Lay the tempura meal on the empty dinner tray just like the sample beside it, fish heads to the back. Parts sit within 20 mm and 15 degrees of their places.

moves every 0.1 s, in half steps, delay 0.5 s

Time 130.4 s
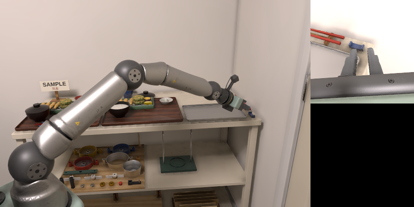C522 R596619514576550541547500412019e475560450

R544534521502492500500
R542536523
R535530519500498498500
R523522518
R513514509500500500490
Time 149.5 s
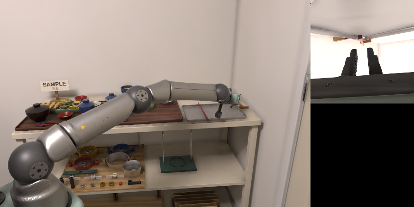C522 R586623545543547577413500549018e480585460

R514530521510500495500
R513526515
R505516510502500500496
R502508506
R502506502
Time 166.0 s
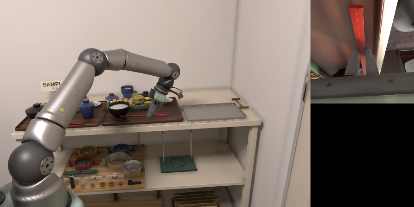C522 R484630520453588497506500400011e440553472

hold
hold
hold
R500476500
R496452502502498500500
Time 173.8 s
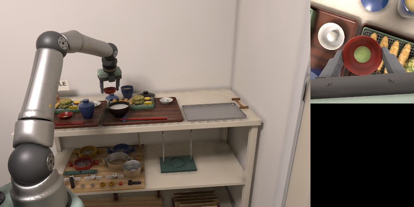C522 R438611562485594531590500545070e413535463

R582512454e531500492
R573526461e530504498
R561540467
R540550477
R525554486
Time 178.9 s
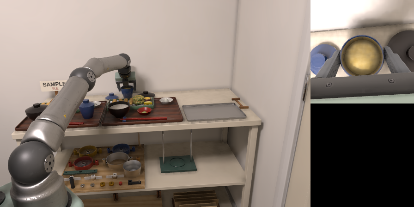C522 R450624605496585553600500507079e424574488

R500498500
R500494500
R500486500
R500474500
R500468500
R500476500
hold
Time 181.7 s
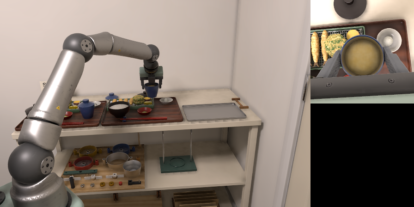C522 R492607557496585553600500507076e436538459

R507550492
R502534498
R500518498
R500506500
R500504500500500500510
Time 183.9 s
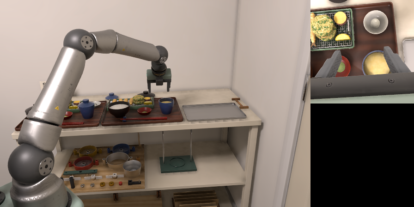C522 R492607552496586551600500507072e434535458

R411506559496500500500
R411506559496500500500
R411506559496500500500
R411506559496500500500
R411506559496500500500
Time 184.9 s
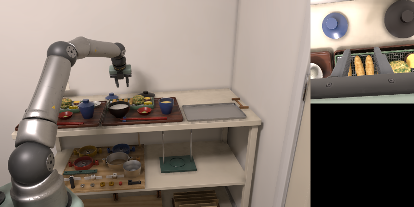C522 R445610583497590543600500506043e414546473

R494502506
hold
hold
R500516506
R501532512
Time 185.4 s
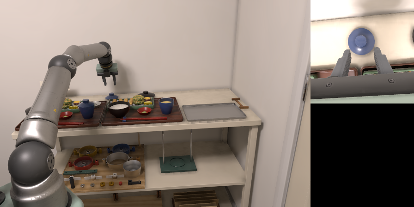C522 R427612595498592540600499506043e409560483

R501546518
R498552520
R498554520
R499546518
R499530512
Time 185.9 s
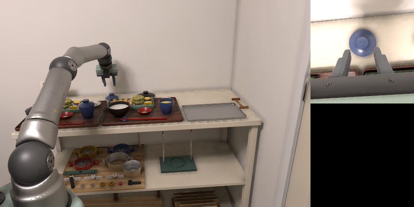C522 R427615597498591540600500506043e409563484

R500518506500500500497
R500510504
R500506502500500500497
R500502500
R500500500500500500497
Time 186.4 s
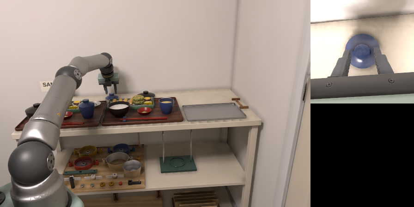C522 R426628601498591540600500506043e411573489

hold
R500500500500500500497
hold
R500500500500500500497
hold
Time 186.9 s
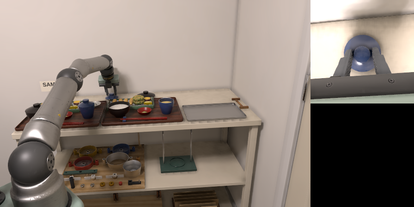C522 R426629602498591540600500506034e411574489

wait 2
R500494500
R500486500
R500474500
R500470500
R500480500
hold
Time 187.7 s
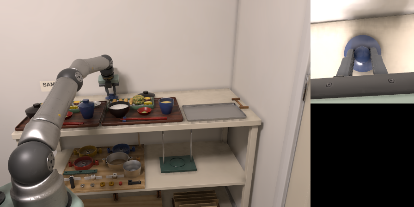C522 R426629602498591540600500506030e411574489

hold
hold
R501476492
R505450484e491466485
R523430468e492442475
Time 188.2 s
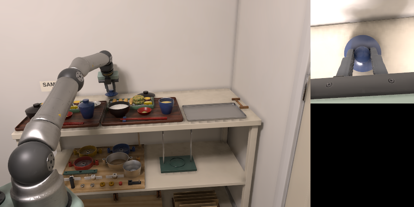C522 R426623602498591540600500506030e412574489

R546432453
R567446441
R579472436
R587490434
R589496435
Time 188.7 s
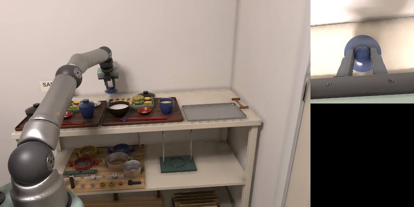C522 R428615598498591540600500506030e411567486

R589500437e529462468
R589500437e530470470
R591500437500500500500e534474471
R589500437e538478473
R589500437e538482475
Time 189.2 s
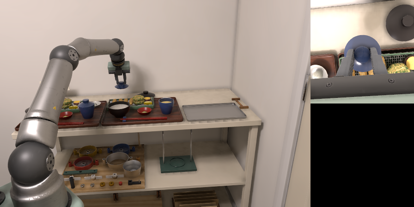C522 R450607581498591541600500506030e416548474

R589500439e540486477
R589498437e542488477
R589500437e542494479
R589500437e544498481
R587502440e543500483
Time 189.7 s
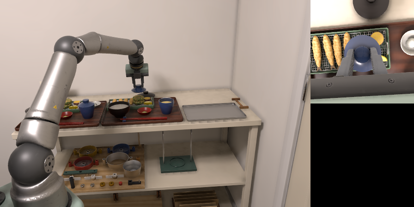C522 R475607563498591541600500506030e426540466

R568518453e537504491
R544534469e526508498
R521530486
R506518494
R498510500
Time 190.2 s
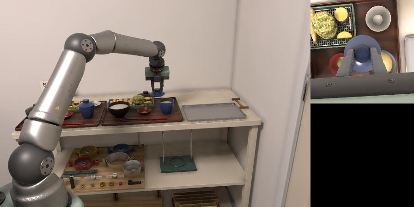C522 R498607548498591541600500506030e435539461

R500506502500500500509
hold
R500502500
hold
hold
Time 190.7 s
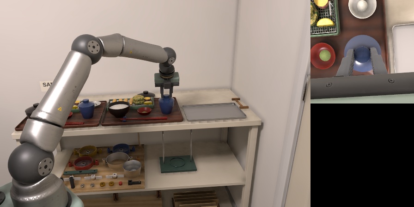C522 R506613542498591541600500506030e441540460

hold
R500476500
R498452506
R482454531504504500500
R463472563508508501504
R452492583510512499500
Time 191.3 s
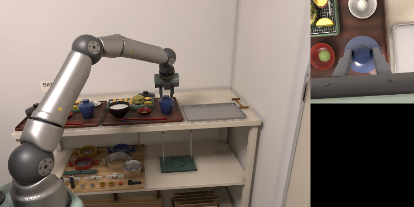C522 R506614542498591541600500506039e441540460

R449508590512512499500
R447518594512512499500e469528540
R447518594512514499500e467532542
R445518594514514499500e469534540
R449518592514512499500
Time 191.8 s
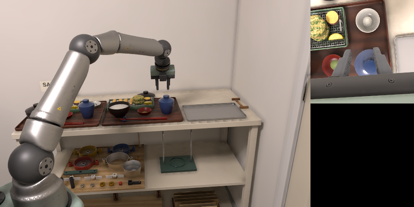C522 R499605554500589545600500501043e437541462

R449518592512512499500
R449516586512512499500
R461512567510510499500
R474508546508506499500
R486504523
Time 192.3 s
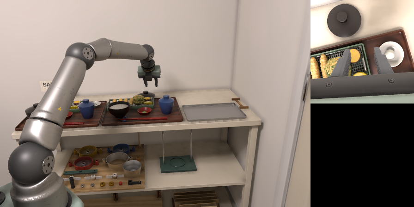C522 R486609577506584554599500489043e431548471

R495500508
hold
hold
R501514508500502500500
R505530518
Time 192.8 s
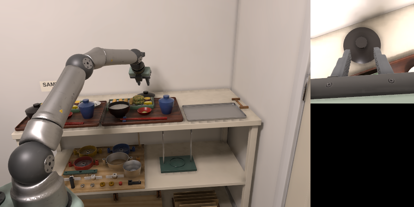C522 R475613596512579561598500481043e425560481

R508544527
R508548529
R506548529
R506542525
R505528518
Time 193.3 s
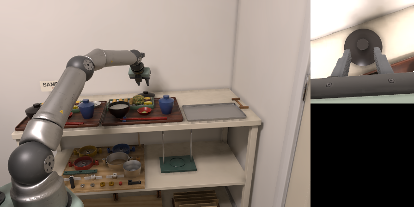C522 R475616598512579560598500480043e426563483

R501516512500500500497
R502508506
R502506504500500500497
hold
R500500500500500500497
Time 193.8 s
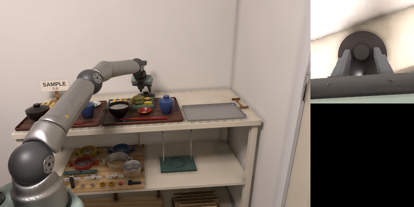C522 R477627605512579560598500480043e432578487

hold
R498500500500500500497
hold
R500500500500500500497
hold
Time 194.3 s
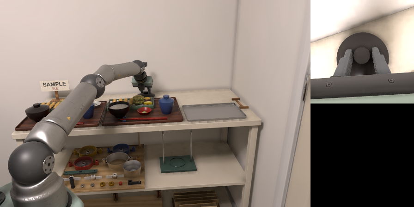C522 R477629606512579560598500480034e433580488

hold
hold
R500494500
R500486500
R500474500
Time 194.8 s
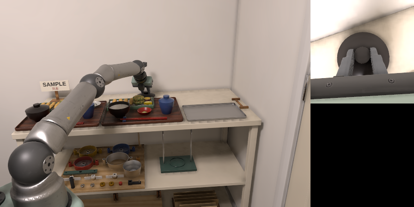C522 R477629606512579560598500480030e433580488

R500470500
R500480500
R500494500
hold
hold
R496476494
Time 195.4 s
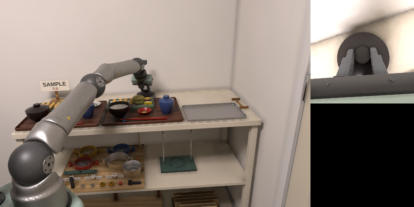C522 R477624606512579560598500480030e433580488

R493452483
R485440463
R478444444e443390462
R468454425e436382447
R463474409e441384433
R459490401e450394426
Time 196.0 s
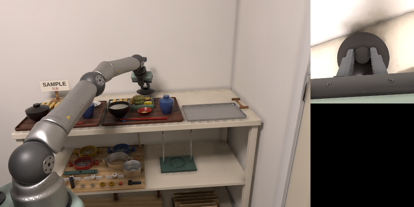C522 R477618604512579560598500480030e432575486

R460500399e460410423
R460504399e468422421
R458504398e474430420
R458502398e478438418
R460502399e482444416
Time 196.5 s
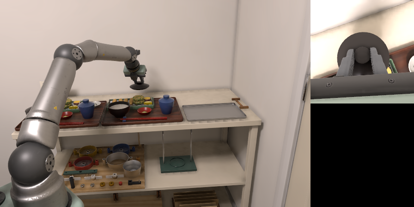C522 R468608583512578561598500480030e416543470

R460502399e486452415
R459504401e491458413
R466516419e497472434
R478534444e503486464
R488536471e505496490
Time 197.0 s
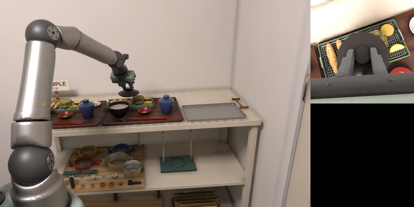C522 R457608558512578561598500480030e410527452

R497522490e506500502
R500512498e504502504
R502508500500500500509e502502504
hold
hold
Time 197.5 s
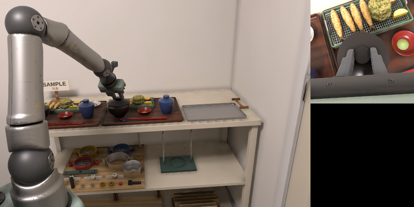C522 R448613536513579561598500480030e409517432

hold
hold
hold
R500482498
R500460496
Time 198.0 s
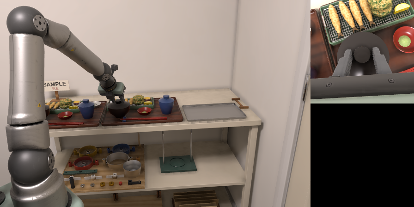C522 R448615536512579561598500480039e410517433

R501438488
R504424478500500500531
R509428455
R513444435
R516464421
R517478415
R515486415
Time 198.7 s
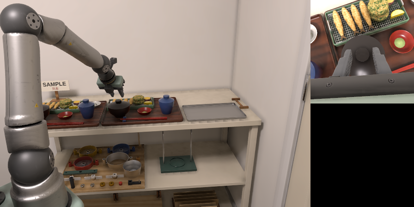C522 R448602533512579561598500480040e408515424

R514488419
R513490437
R507494458
R502500480
hold
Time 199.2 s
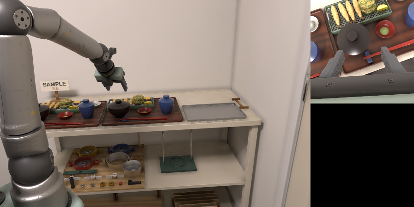C522 R452593514512578561598500480070e414512403

R500500502
hold
hold
hold
hold
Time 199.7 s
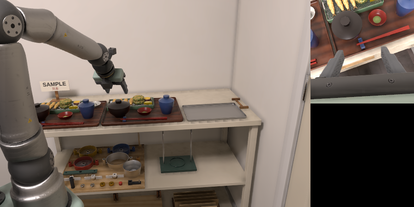C522 R455591501512578561598500480070e418513386

hold
hold
hold
hold
hold
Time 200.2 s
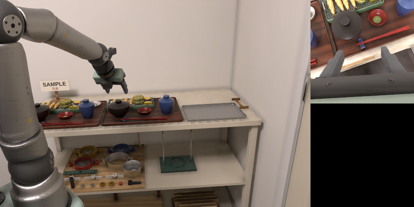C522 R455591502512579561598500480070e418513387

hold
hold
hold
hold
hold
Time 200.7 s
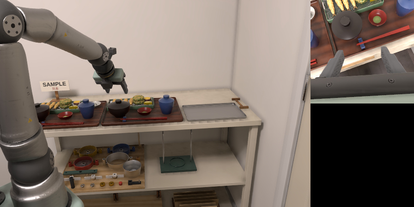C522 R455591502512579561598500480070e418513387

done
